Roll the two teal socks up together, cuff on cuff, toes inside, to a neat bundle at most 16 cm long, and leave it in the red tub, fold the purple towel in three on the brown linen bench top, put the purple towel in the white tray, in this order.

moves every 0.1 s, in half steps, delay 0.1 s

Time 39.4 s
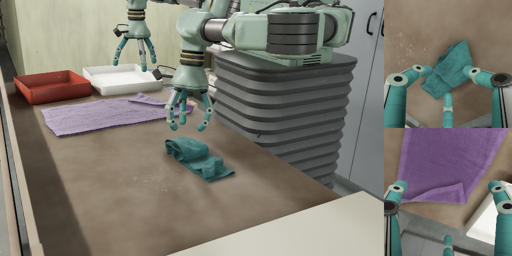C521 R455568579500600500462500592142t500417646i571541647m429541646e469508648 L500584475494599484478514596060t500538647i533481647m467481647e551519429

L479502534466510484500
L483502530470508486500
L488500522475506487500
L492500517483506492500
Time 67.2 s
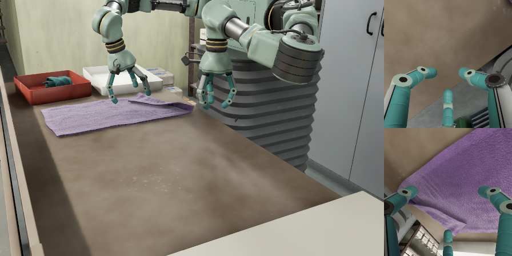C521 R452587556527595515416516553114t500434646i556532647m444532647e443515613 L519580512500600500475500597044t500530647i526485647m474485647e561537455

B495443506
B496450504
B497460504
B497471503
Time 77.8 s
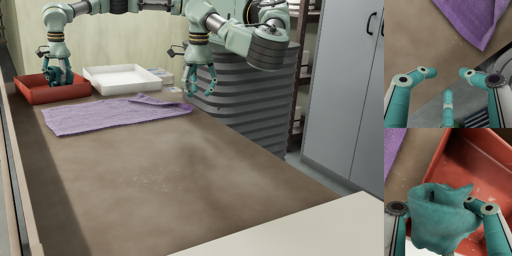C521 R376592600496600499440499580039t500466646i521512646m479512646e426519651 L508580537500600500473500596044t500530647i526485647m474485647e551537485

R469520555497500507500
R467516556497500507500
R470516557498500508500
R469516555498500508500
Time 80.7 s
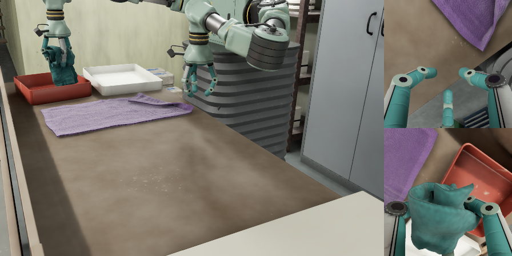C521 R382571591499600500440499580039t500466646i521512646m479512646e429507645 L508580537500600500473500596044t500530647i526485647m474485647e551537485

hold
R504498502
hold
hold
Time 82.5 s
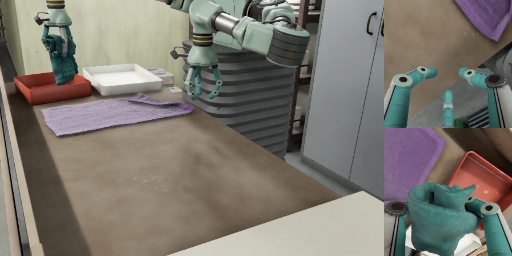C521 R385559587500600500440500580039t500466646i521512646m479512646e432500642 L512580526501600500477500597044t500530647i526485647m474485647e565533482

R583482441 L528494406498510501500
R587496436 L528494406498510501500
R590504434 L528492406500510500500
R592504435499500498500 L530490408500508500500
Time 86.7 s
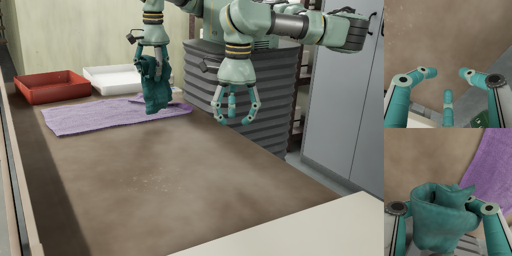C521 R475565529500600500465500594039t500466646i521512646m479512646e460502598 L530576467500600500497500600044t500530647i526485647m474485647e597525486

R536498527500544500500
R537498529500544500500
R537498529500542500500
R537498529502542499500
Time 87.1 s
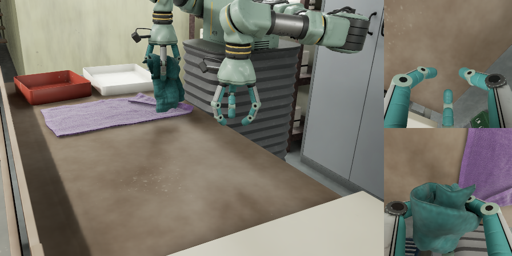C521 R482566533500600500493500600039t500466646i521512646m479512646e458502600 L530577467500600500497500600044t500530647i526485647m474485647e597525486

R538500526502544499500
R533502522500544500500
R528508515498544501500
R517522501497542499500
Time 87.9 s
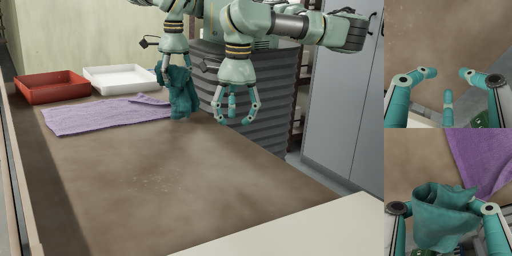C521 R488573533500600496542503591039t500466646i521512646m479512646e457508599 L530577467500600500497500600044t500530647i526485647m474485647e597525485

R471556447485504502500
R471554447483500503500
R470554445483500503500
R470552445482500502500
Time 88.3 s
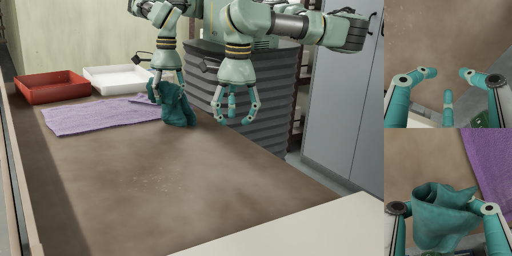C521 R483584522499599487545512588039t500466646i521512646m479512646e459518596 L530577467500600500497500600044t500530647i526485647m474485647e597525486

R471552447482500502500
R471552450483500503500
R474552455486500504500
R481544462489500502500
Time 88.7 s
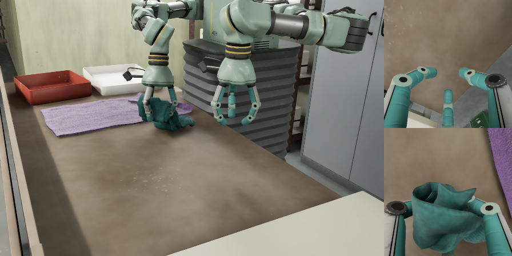C521 R477595512497597478545521587039t500466646i521512646m479512646e461527594 L530577467500600500497500600044t500530647i526485647m474485647e597525486

R486532474491500501500
R491516486
hold
hold
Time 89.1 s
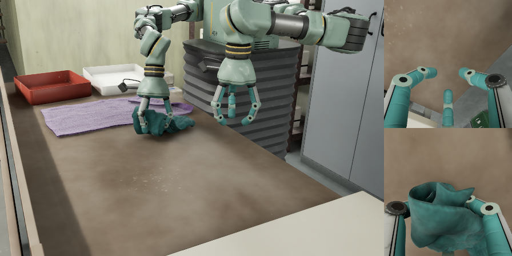C521 R474601506497596473545525586039t500466646i521512646m479512646e465533592 L530577467500600500497500600044t500530647i526485647m474485647e597525486

hold
Ri500501500m499500500
R502494503t500493502i508505502m492505502
Rt500481501i522513502m478513502
R500492504t500474500i530517500m471517500
R502492506t500480499i524514499m476514499
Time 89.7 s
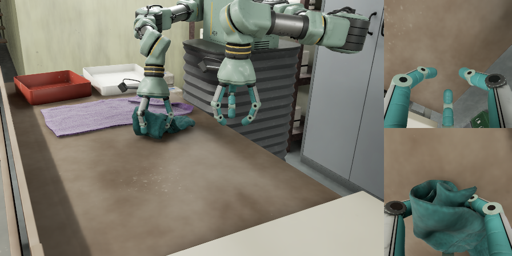C521 R474600506497596473545526586057t500458648i529517648m471517648e465533591 L530577467500600500497500600044t500530647i526485647m474485647e597525486

hold
R502492506
hold
R500492504
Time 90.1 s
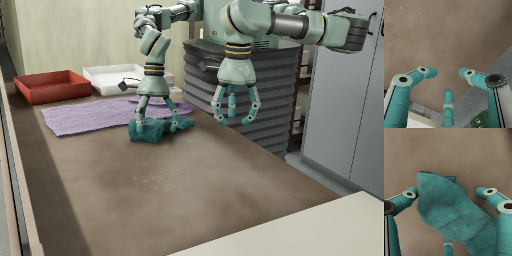C521 R474600507497596473545526586106t500439647i553530647m447531647e464533592 L530577467500600500497500600044t500530647i526485647m474485647e597525486

hold
R502492503
R503490505
R503472508
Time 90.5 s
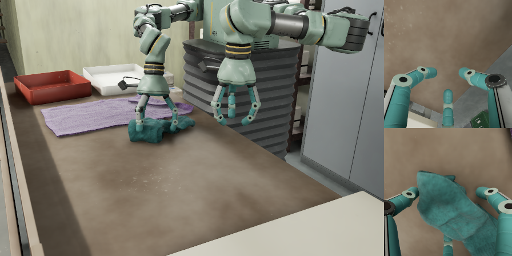C521 R474599507497596473545525586107t500438647i553530647m447531647e464532592 L530577467500600500497500600044t500530647i526485647m474485647e597525486

R501450509
R500418512
R500398519 L499496506
R492392540501496502500 L488496526500502500500
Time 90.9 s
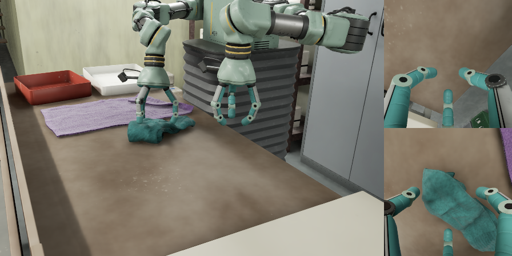C521 R475591508497596473545526586107t500438647i553531647m447531647e462527593 L530577467500600500497500600044t500530647i526485647m474485647e597525486

R482406566504490502500 L475496551500506500500
R470436592507482503500 L460496579500508500500
R461466610508478505500 L450496597500510500500
R457486619508478505500 L445496608500512500500
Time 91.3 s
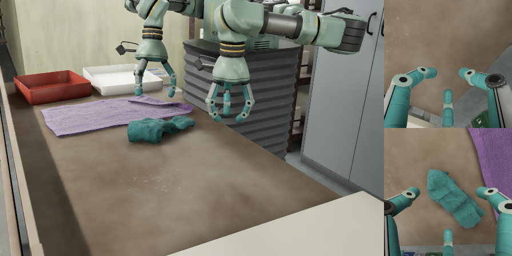C521 R472574517497597474539525588107t500438647i553531647m447531647e454514601 L526576474500600500500500600044t500530647i526485647m474485647e595526485

R456492622509478504500 L444498611500512500500
R458492621509476504500e439490591 L444498611500512500500
R458494621509476504500 L444498611500512500500
R457494619509476504500 L444496611500512500500
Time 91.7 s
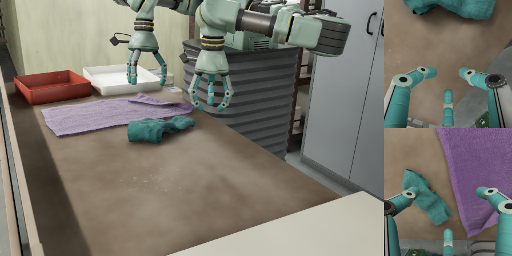C521 R463572540497598479525521594107t500438647i553531647m447531647e440510618 L515576494500600500507500600044t500530647i526485647m474485647e584527483

R457492619509476504500 L444496611500512500500
R457492619508476502500 L444496611500512500500
R458494621508476502500 L444498611502512499500
R457494619508476502500 L444498611501512502500
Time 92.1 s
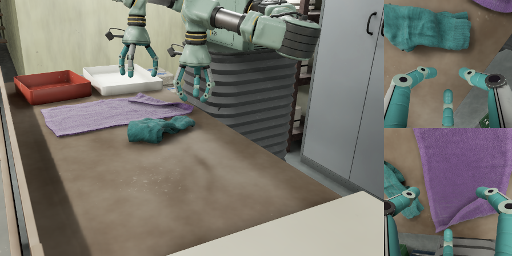C521 R455572561498599483510517598107t500438647i553531647m447531647e432507637 L504576514500600499515501599044t500530647i526485647m474485647e565529482

R457494619509476504500 L444498611501512502500
R457494619508476502500 L444498611500512500500
R457492619508476502500 L444500611500512500500e373514547
R455492620508476502500 L444504611500512500500e375518557
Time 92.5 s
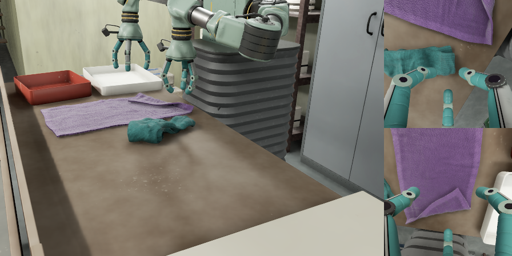C521 R447571583498599488494512599107t500438647i553531647m447531647e427505658 L494577534500600499522501597044t500530647i526485647m474485647e542531486

R458494621508476502500 L444508611500512500500e385522561
R457494619508476502500 L445514608502512499500
R459492618507476500500 L445520608500512500500
R458494617509478499500 L448524606501510502500
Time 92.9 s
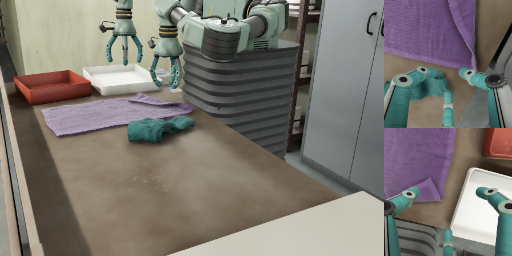C521 R438570606499600492478508597107t500438647i553531647m447531647e428503679 L483578554501600499530501595044t500530647i526485647m474485647e520534498

R460494613509478499500 L451524602501510502500
R465494602507480500500 L455522590501510502500e430522577
R470494587506480501500 L461520577501510502500e444520568
R477494569506484501500 L470514561501508502500e459516554
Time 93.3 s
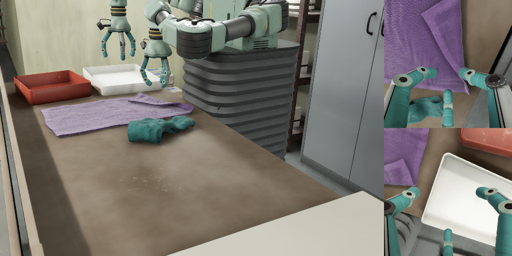C521 R430569627500600496465503594107t500438647i553531647m447531647e433503699 L473583573500600499536500593044t500530647i526485647m474485647e504537512

R484494550506488501500 L478510544
R492494529 L489504524
hold
L503498501
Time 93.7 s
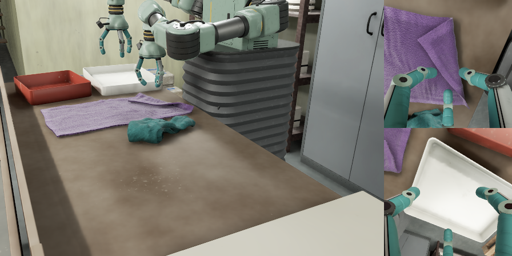C521 R426569638500600499457501590107t500438647i553531647m447531647e437503707 L468586583500600499540500592044t500530647i526485647m474485647e497539521

R503498498 L503498501500502500500
hold
hold
hold
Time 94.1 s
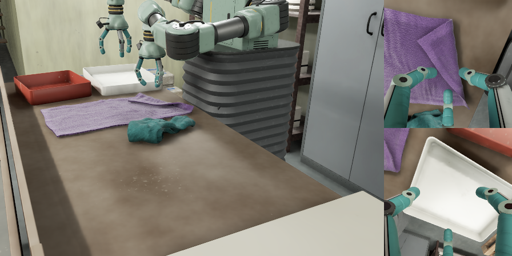C521 R426569638500600499457501590107t500438647i553531647m447531647e437503707 L468586583500600499540500592044t500530647i526485647m474485647e497539521

hold
R505496497 L505496497
R506496494 L504498495
L504498495
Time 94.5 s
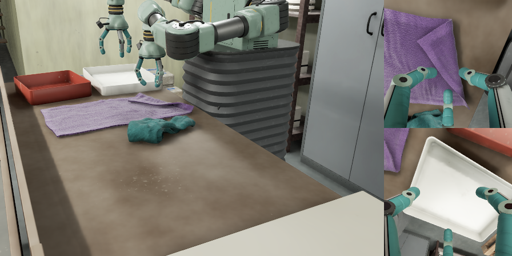C521 R426569638500600499457501590107t500438647i553531647m447531647e437503707 L468586583500600499540500591044t500530647i526485647m474485647e497539521

hold
hold
hold
B500501500
B501508499
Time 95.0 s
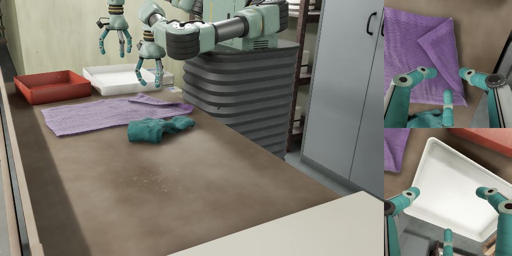C521 R427569637500600499457501590107t500438647i553531647m447531647e437503707 L468586582500600499540500591044t500530647i526485647m474485647e497539521

B502520497
B503533495
B504545494
B505554493
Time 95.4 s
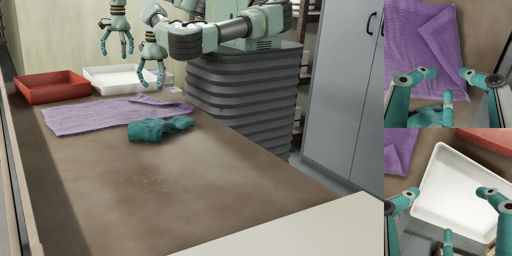C521 R431569630500600499458501591107t500438647i553531647m447531647e440503700 L471586575500600499541501591044t500530647i526485647m474485647e500539513

R504496495 B506560491
B506562491
B506562491
B506558492
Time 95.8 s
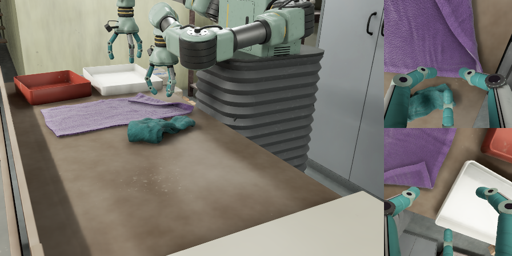C521 R442569608500600500460500592107t500438647i553531647m447531647e453503680 L481586552500600500544500590044t500530647i526485647m474485647e508539492

B506552492
B504544494
B503533496
B502519498
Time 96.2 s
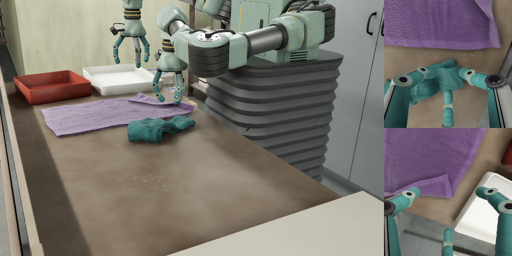C521 R450569591500600500463500593107t500438647i553531647m447531647e464503662 L489586534500600500545500589044t500530647i526485647m474485647e514539473

hold
hold
hold
hold
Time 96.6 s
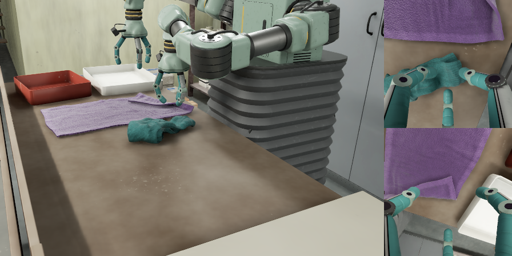C521 R451569590500600499463501593107t500438647i553531647m447531647e466503658 L489586532500600499546500589044t500530647i526485647m474485647e515539469

hold
hold
hold
hold
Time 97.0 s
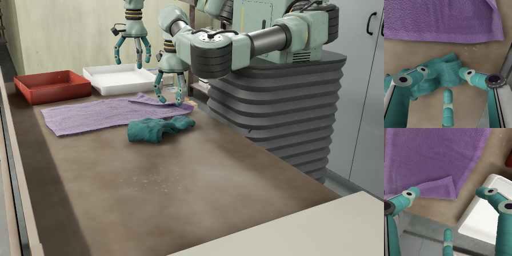C521 R451569589500600499463500593107t500438647i553531647m447531647e465503658 L489586532500600500546500589044t500530647i526485647m474485647e515539468

hold
hold
hold
L510512494500510500500
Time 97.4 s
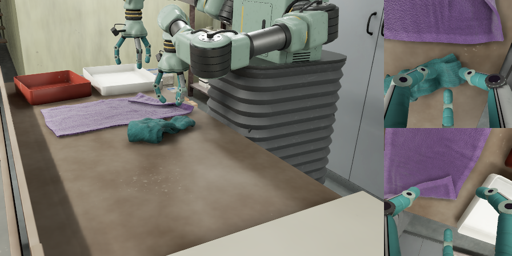C521 R451569589500600499463501593107t500438647i553531647m447531647e466503658 L489586532500600499546500589044t500530647i526485647m474485647e515539469

L518528491500518500500
L525546487500526500500
L528558487503530501500
L523560488503524501500
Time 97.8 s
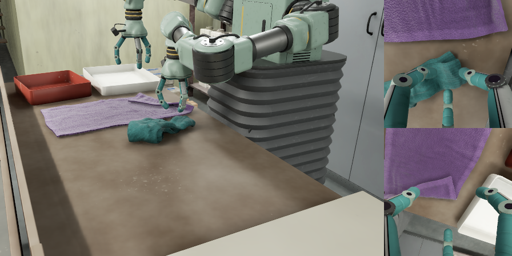C521 R451569589500600499463501593107t500438647i553531647m447531647e466503658 L492592531500600499556500583044t500530647i526485647m474485647e517541467

L516558492500516500500
L510546496e512536500
L504536500e508530502
L504520500
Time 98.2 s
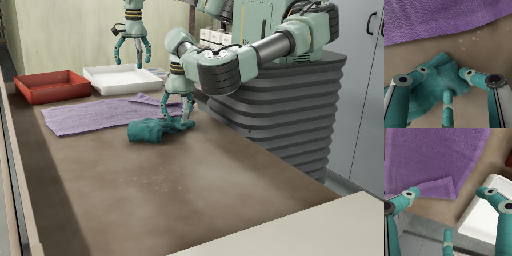C521 R451569589500600499463501593107t500438647i553531647m447531647e466503658 L494602529500600500564500577044t500530647i526485647m474485647e520548465

hold
Li501500500m500499500
hold
L502502499502500499500m499499501
hold
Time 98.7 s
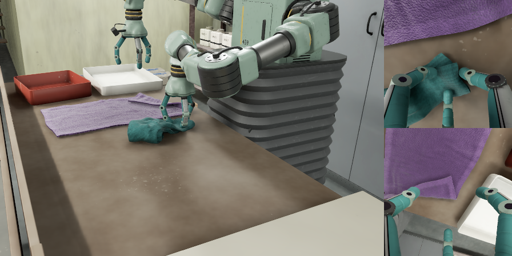C521 R451569589500600499463501593107t500438647i553531647m447531647e466503658 L494604529500600499564501577044t500530647i526485646m474485646e521549465

Li501499501
hold
Lm499498501
Lt500498500
Lt500494500i497502501m504501501
hold
Lt500494499i496502500m504502500
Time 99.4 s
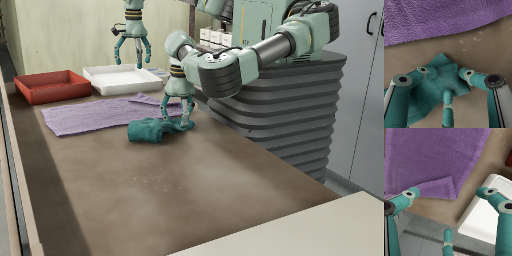C521 R451569589500600499463501593107t500438647i553531647m447531647e466503658 L494603530500600500564500577042t500528647i526485646m474486646e521550465

Lt500494500i495503500m504502500
Lt500494500i495503500m504502500
Lt500495500m504502500
Lt500494499i496502500m504502500
